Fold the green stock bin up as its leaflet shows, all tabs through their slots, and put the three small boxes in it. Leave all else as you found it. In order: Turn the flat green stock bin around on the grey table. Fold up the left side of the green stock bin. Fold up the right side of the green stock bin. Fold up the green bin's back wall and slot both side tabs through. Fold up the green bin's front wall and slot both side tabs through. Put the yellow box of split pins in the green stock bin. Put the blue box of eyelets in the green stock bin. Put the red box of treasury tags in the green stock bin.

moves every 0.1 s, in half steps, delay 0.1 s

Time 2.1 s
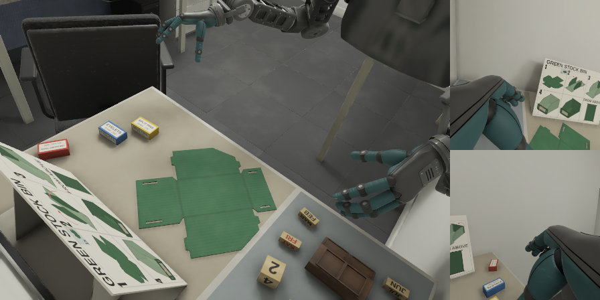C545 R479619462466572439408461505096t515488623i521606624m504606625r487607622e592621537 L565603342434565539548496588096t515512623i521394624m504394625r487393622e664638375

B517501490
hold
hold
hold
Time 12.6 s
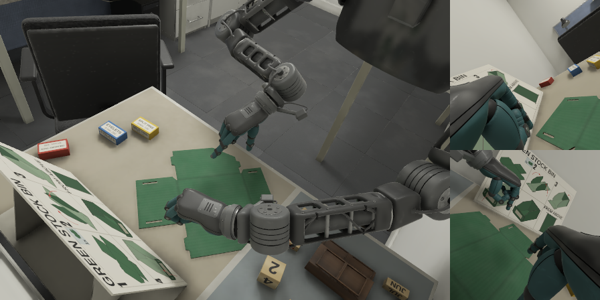C545 R524650398482598489417479448071t515488623i515604624m506544575r490540566e522621502 L494653349452585519580552469000t521456581i518452625m506457574r490460566e621618354

Le489514532
Le487514536
Le485512536
Le487510532
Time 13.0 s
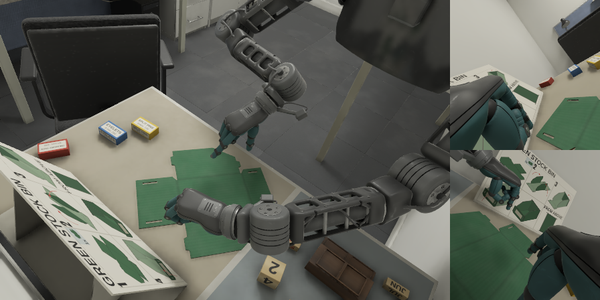C545 R524650398482598489417479448071t515488623i515604624m506544575r490540566e522621502 L494653349452585519580552469000t521456581i518452625m506457574r490460566e619621362

hold
hold
hold
R498522498 L498526502e500496494
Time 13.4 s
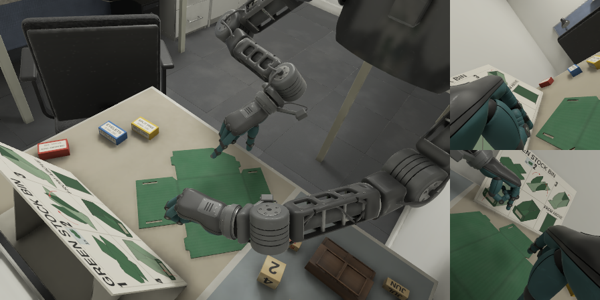C545 R524650398482598489417479448071t515488623i515604624m506544575r490540566e522621502 L494653349452586519580552469000t521456581i518452625m506457574r490460566e618621364

R498546498 L498552504e498492488
R500560500 L500568504e494490486
R500560500 L498564504e488488490
R498548500 L498550502e486488494
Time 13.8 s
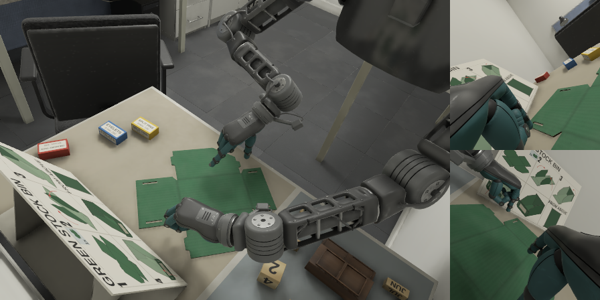C545 R524662398482598489417479448071t515488623i515604624m506544575r490540566e524622504 L494666350452585519580552469000t521456581i518452625m506457574r490460566e617619361

R500532500 L498532500e488490498
R500524500 L498524498e488492500
R500520500 L500522500e490494500
R500516502 L500514502
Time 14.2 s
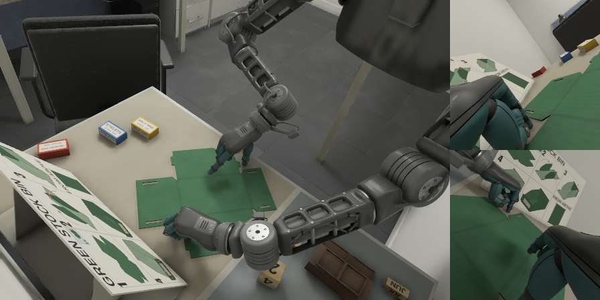C545 R523666397483598489417479448073t514486622i515604624m506544575r490540566e525623504 L493671350451585519579553470000t521456581i518453624m506457574r490460566e614617361

Li499499500
Rt501503501
Rt502504501 Li499498501
R504512504 L506512502
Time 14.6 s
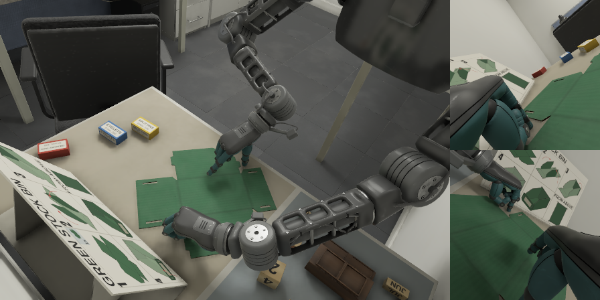C545 R523666397484598489417481448074t514485622i515604624m506544575r490540566e525623504 L493671350451585519579553470000t521456581i517454624m506457574r490460566e614617361

R498510502t502505502 L512508506498502498500i499497501
R492506498 L518506512498506498500
R484504502t502507502 L516504516500508498500e514504490
R476504505t502508503 L512504514500508498500e506498488
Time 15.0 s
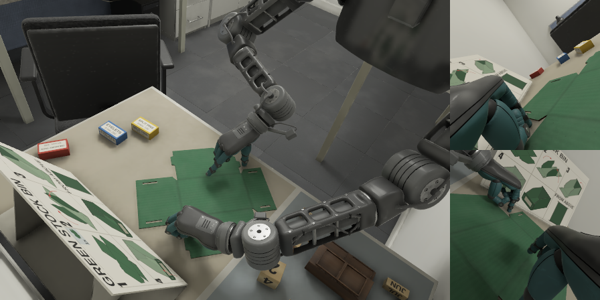C545 R522667397484598490417481448075t516483621i515604624m506544575r490540566e524623504 L495671352452585520579552467000t521456581i517449626m506457574r490460566e617619360

R466504515t501509503 L510504506500510498500i500503499
R459504525t499510503 L510504502500512500500
R457506531t497510503 L514504498500514500500i500504499
R455506531 L522504495500514498500
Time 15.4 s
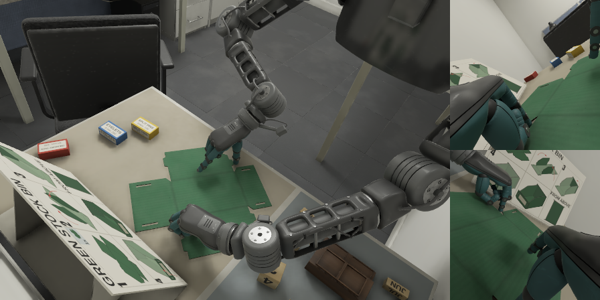C545 R514666401484598489417480448072t519487623i515604624m506544575r490540566e521618508 L497671352454585524576552460000t521456581i516448626m506457574r490460566e616617358

R449506527t495508502e479466527 L536504489500514498500i501505498
R443506523t494507502 L548504487500514498500i501506498
R438506516t493507501 L558506490500516498500
R438506512 L562506494500516498500i500502499
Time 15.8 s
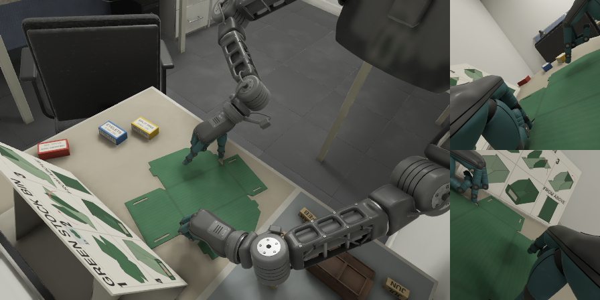C545 R503666405484598489417480448070t516489623i515604624m506544575r490540566e517612513 L506671350457586528571552453000t521456581i517453624m506457574r490460566e621618355

R436506504t495506501 L562506498500516500500
R436504498 L562506506502516500500i500501500
R436504490t499504502 L562506512502518498500i500502499
R438504486t498504501 L560506518500518498500i500501500
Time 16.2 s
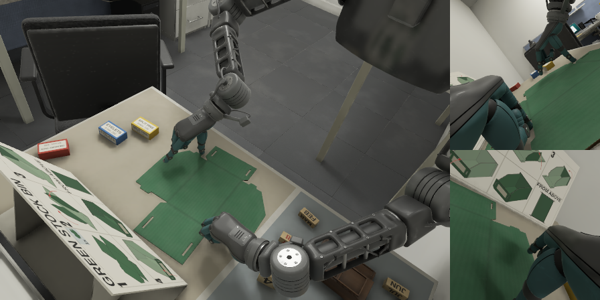C545 R490667404483598489417480448070t512488622i515604624m506544575r490540566e514609513 L518671351460585533565552445000t521456581i517454624m506457574r490460566e630622352

R443504478 L557506524500516498500i499500500
R447504475t501505502 L553506527500516498500i499500500
R453504471t503505502e489504470 L547506531500516498500i499500500
R457504467t505505502 L541506531500514498500i500501500
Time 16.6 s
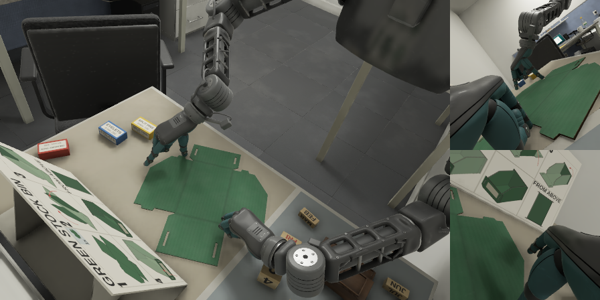C545 R479667399483598490417480448072t510486622i515604624m506544575r490540566e512609508 L528671356464586537559552438000t521456581i517452625m506457574r490460566e638625352

R463504467t505507502 L537506533500514498500
R469506465498502502500t506509502 L533506533500514498500
R475506467t505509502 L527506533500512498500
R479506469t505508503 L523506531500510498500
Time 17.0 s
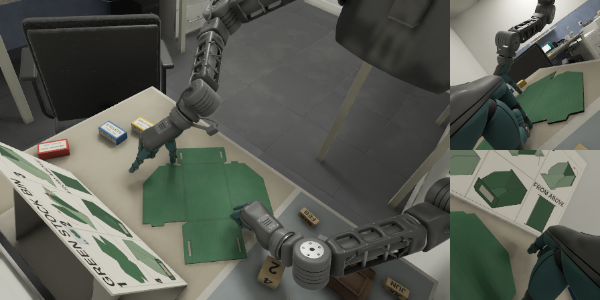C545 R472666392484598490417481448069t514489623i515604624m506544575r490540566e511611500 L534671362468586540553552433000t521456581i517453624m506457574r490460566e643627352

R485506474t505505502 L519508527500508498500
R491506480 L517508522500506500500i500499500
R496506488 L512506516
L508506510500502498500
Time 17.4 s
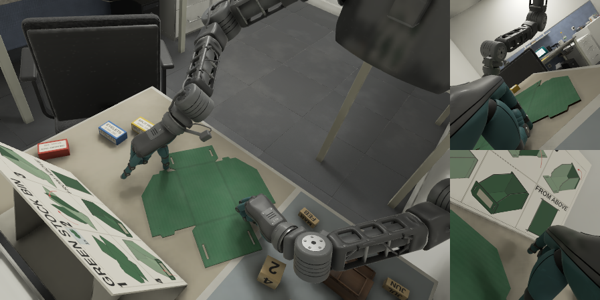C545 R469666387483598490417480448071t515488623i515604624m506544575r490540566e511612496 L537671366469585541550552431000t521456581i518454624m506457574r490460566e645628353

Rt504506502
hold
Li499497501
hold
Li499497501
Li499497501
hold
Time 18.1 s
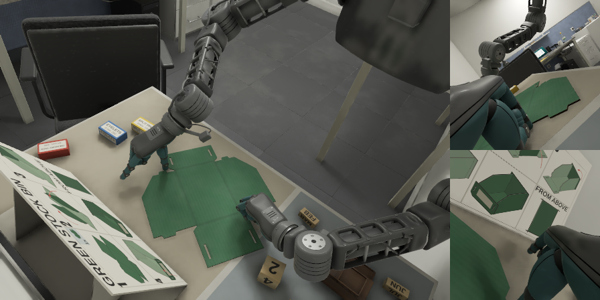C545 R469666387483598490417480448070t515488623i515604624m506544575r490540566e511612496 L537671366469586542550552431000t521456581i517452624m506457574r490460566e645628353

R502504500t502511502i500496501
R498492502t501516501i500488501 L506496502
R496476504t500515500i500488501 L508484502
R506466508t499510495i500492498 L506470500
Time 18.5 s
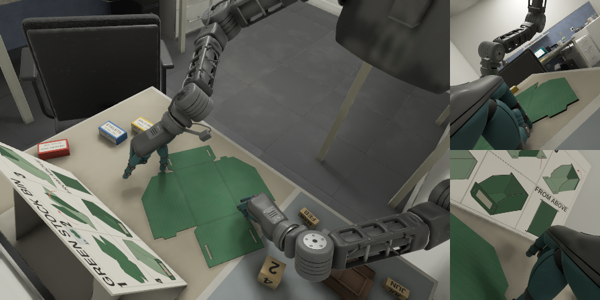C545 R469664388483598489417480448050t516503624i515592626m506544575r490540566e510612496 L538669366470586542550551431000t521456581i517451625m506457574r490460566e646628352

R522466513t499509489i499491489 L500464498i500501500
R546482515t500510484i500489482e499492522 L484474504
R566496518t500504491i501491485 L466486511i500501500
R575504520t500504493i501498493 L452494515
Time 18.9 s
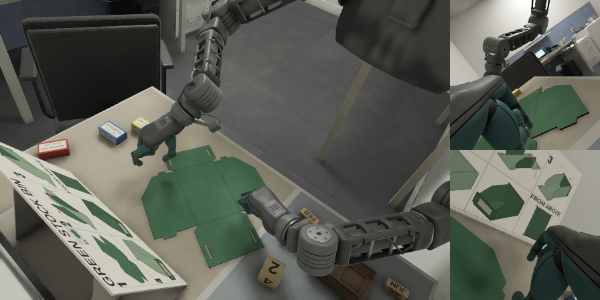C545 R478660391482598489417479449032t516514610i516578609m506544575r490540566e510610501 L535664367470586542550551431000t521456581i517451625m506457574r490460566e644627352

R577506520t500503498i500499501m500500499 L450498515
R577506520t500510497i500493500m500500497r500500498 L450500513
R577506520t500501500i500498499m500500499r500500499 L452500513
R578506518t500506499i501493496m500500499r500500498 L450500515
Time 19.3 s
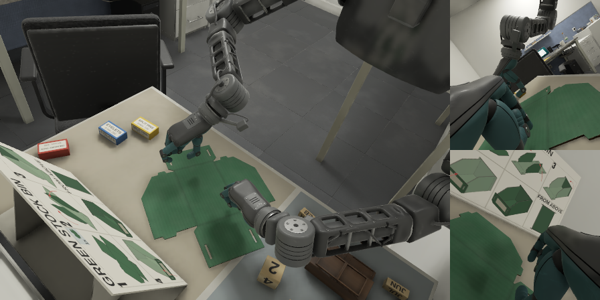C545 R494661395482598489417479449023t516520607i516574608m506544573r490540565e514613505 L524663370470586542550551431000t521456581i517453624m506457574r490460566e633624354

R578506514t500496499i500504499m500500502r500500501e516512504 L452500515
R578506510e516516498 L456506513
R580506504502500498500t500496500i499505501e520524491 L460510509
R580506498504500494500e522530483 L476518507
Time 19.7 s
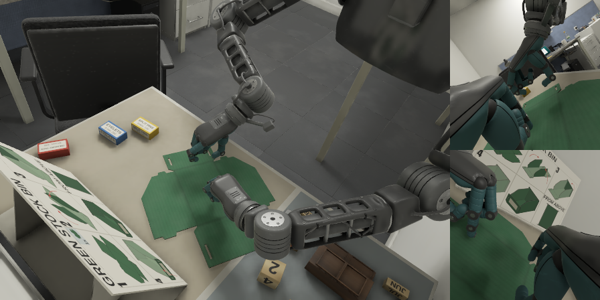C545 R511662398483598489417479449028t516517607i516577607m506544574r490540566e518617505 L514665373470586542550552431000t521456581i517453624m506457574r490460566e622620357

R578504492504500494500e523530475 L490522502500500500500
R578506488504500494500 L498522500
R578506484504500492500 L500516500
R577504482504500492500 L502514498
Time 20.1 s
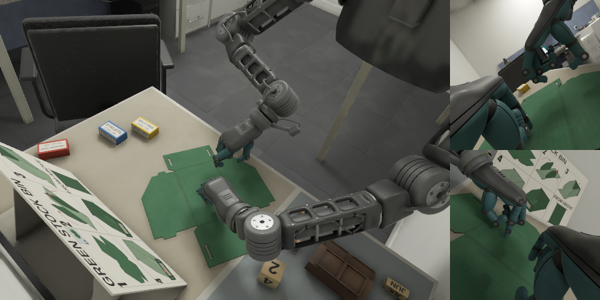C545 R528663396487599492416485449028t516517607i516577607m506544574r490540566e524624499 L513669373470586542550552431000t521456581i517453624m506457574r490460566e619620359

R577504482504500492500 L500514498
R569512482504500494500 L500514500
R558522486504500496500e525522469 L500514502
R534530493502500496500 L502516502
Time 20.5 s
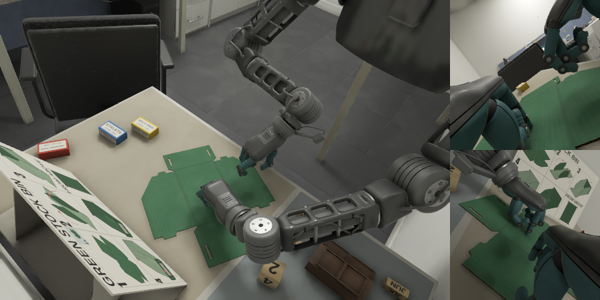C545 R543666392492600495415490448028t516517607i516577607m506544574r490540566e531630491 L513670373470585542550552431000t521456581i517452624m506457574r490460566e618619359

R510532498
R500530502
R500522502
R500518502
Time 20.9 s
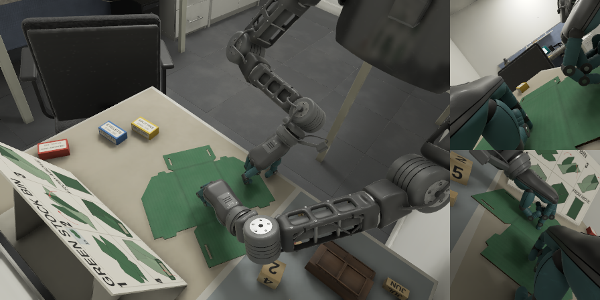C545 R545672391493600495415491448028t516517607i516577607m506544574r490540566e532631491 L513670373470585542550552431000t521456581i517452624m506457574r490460566e618619359

R500516502
hold
R498512504t501499500
R498512504
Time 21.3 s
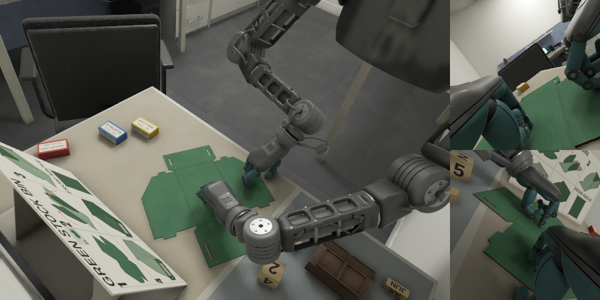C545 R545672391494600495415492448028t515517606i516577607m506544574r490540566e533631492 L513670373470585543550552431000t521456581i517452624m506457574r490460566e618619359

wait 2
R494510502500498502500 L502516502
R488510500t502498501
R482508500 Li500499500
R480508499500498504500
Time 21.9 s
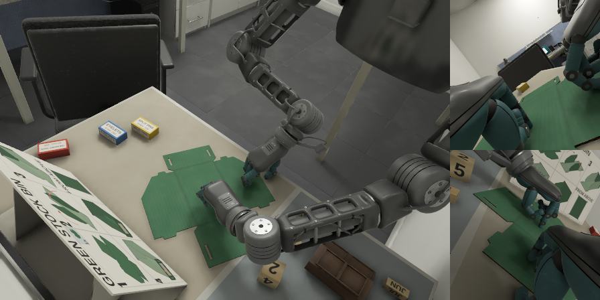C545 R544672391494600495415492447029t516516607i516577607m506544574r490540566e532631492 L513670373470585543550552431000t521456581i517452625m506457574r490460566e618619359

R480508499 L500516502
R482506502500498502500t499500500
R486506502
hold
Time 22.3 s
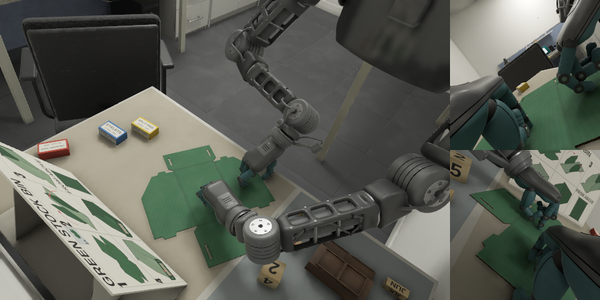C545 R542672391494600495416492446031t518515607i516577607m506544574r490540566e531630492 L513670373469585542550552431000t521456581i517452624m506457574r490460566e618619359

R490500502t497502499
R490490502
R490478500t497503499 Li500498500
R490466498t497503499
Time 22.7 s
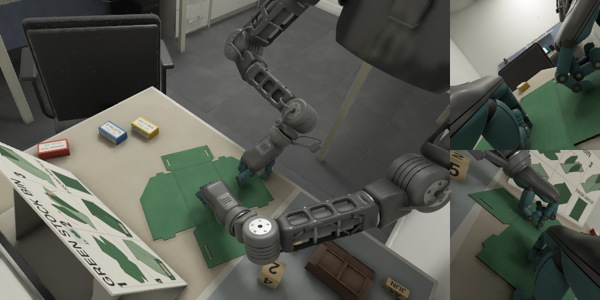C545 R540671391493600495416492446031t517515607i516577607m506544574r490540566e530630492 L512670373469585542550552431000t521456581i517452625m506457574r490460566e618619359

R486458494e484490490
R478454491
R472450489t498504498
R466450487
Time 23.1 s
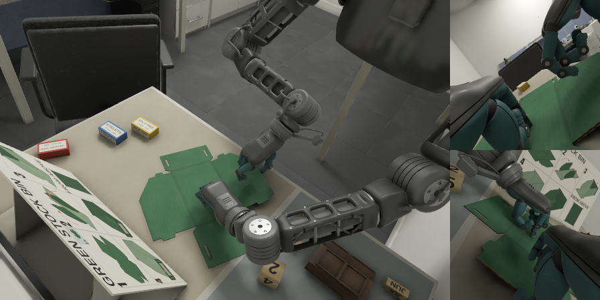C545 R538662390493600495416492446031t515515608i516577607m506544574r490540566e527628490 L512670373469585542550552431000t521456581i517451625m506457574r490460566e618619359

R460454483 Li500499500
R455460479t499505497
R453466479t500504498
R449474479 Li499499500
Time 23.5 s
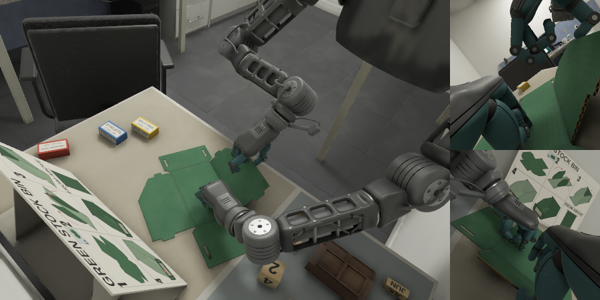C545 R532652386493600495416492446028t514517606i516577607m506544574r490540566e524626487 L512670373469585542550552431000t521456581i517451625m506457574r490460566e618619359

R445482479t501502499e476484485 Li499498500
R445490479e478484487
R449494479t501499500e484486490
R456492481t501498500e488488490
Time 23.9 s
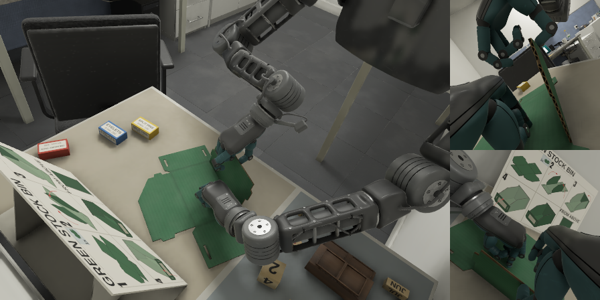C545 R520648381493600495416491446026t515520605i516577607m506544574r490540566e520623484 L512670373469585542550552431000t521456581i517450625m506457574r490460566e618619359

R474478489e488490488 Li499498500
R488460496500500500500t500498500e488490486
R466466489504500494500t500498500e485486480 Li499497500
R435482476506500490500e481480473
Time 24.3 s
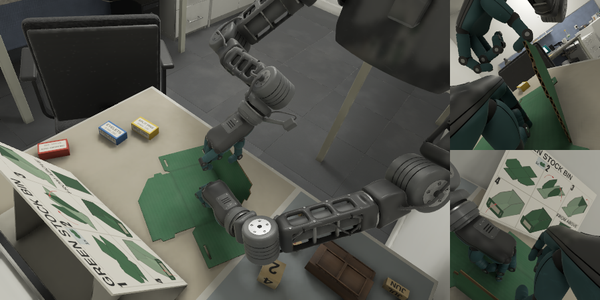C545 R515642379493600495416492446027t516518606i516577607m506544574r490540566e517620480 L512670373469585542550552431000t521456581i517450625m506457574r490460566e618619359

R413494468508500486500t500499500e479478467
R409500466508500486500e481476463
R407512466508500486500e483476462
R411524466506500488500
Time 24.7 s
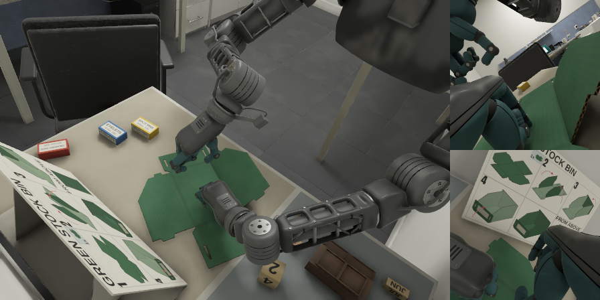C545 R496642372503600502416504446028t516517606i516577607m506544574r490540566e513615472 L512670372469585542550552431000t521456581i517450625m506457574r490460566e618619359

R421546470504500494500
R435566474 Li499497500
R449578479
R456580481
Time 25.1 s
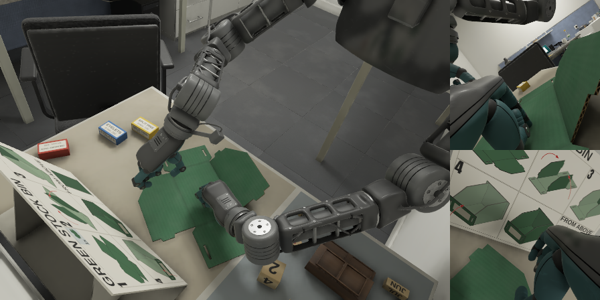C545 R480652365508600505417509446028t516517607i516577607m506544574r490540566e513614465 L512670373469585542550552431000t521456581i517450625m506457574r490460566e618619359

R472578489
R488572496
R498558502
R502540502 Li499497500
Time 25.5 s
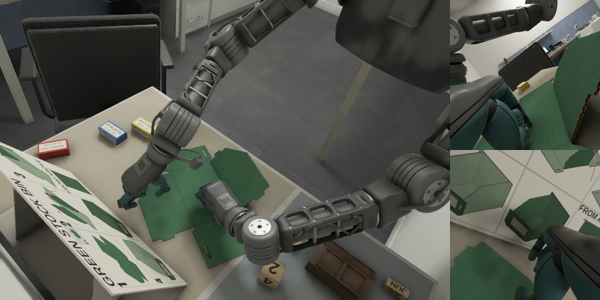C545 R475668363507600505417509446028t516517607i516577607m506544574r490540566e516616462 L512670373469585542550552431000t521456581i517450625m506457574r490460566e618619359

R502530502
R504524502
R504516502
R504510504
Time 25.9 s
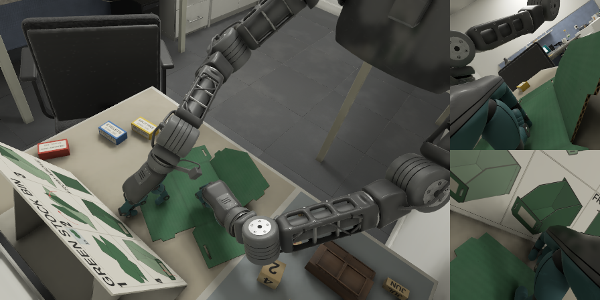C545 R474673362507600505416508446028t516517607i516577607m506544574r490540566e517617462 L512670372469585542550552431000t521456581i517450625m506457574r490460566e618619359

hold
hold
R512506506500498498500i500502502
R520506507502496498500 Li499496500
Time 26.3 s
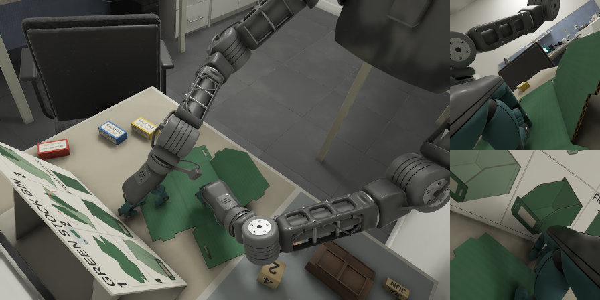C545 R475673362507600504417508445028t516517607i516577607m506544574r490540566e517617463 L512670372469585542550552431000t521456581i517450625m506457574r490460566e618619359

R524504507502496498500i500501502
R522504507502496498500
R516506506502496498500
R510506506
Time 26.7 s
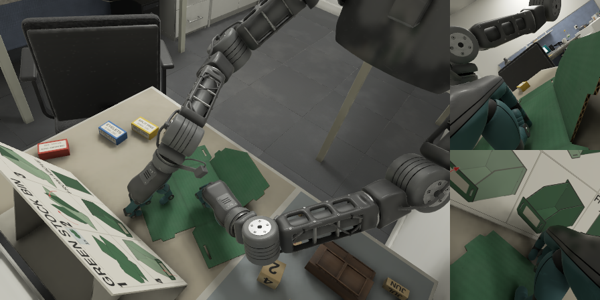C545 R478672363507600504418508443029t516517607i516579608m506544574r490540566e517618464 L512670372469585542550552431000t521456581i517449625m506457574r490460566e618619359

R506498506i500499501e494494504
R506488506
R506476504
R508468504i500498500
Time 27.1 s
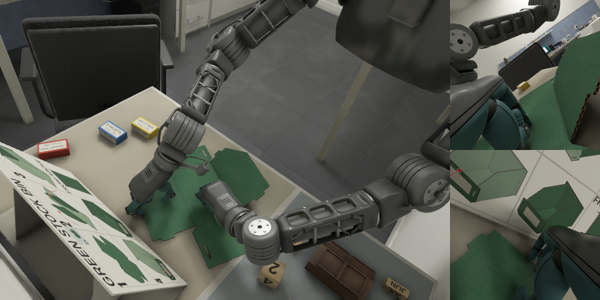C545 R478669363507600505419509443029t516517607i516579609m506544574r490540566e516617465 L512670372469585542550552431000t521456581i517449625m506457574r490460566e618619359

R514462508i500497499
R518458510
R522456513i500499499
R528454515i500501499
